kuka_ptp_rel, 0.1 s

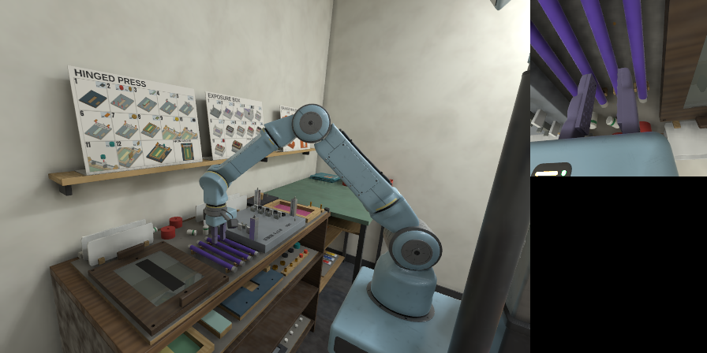R joints -17 40 7 92 -21 58 11, 578 200 883, -1 0 -100, 1 100 0, 24. Torso joints 459. Base. Camera 63 704 1254, 54 -81 -21, -82 -57 6

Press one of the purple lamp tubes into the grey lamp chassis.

PTP_REL {A1 -0.51, A2 0.47, A3 -0.04, A4 -0.30, A5 0.01, A6 -0.20, A7 0.54}
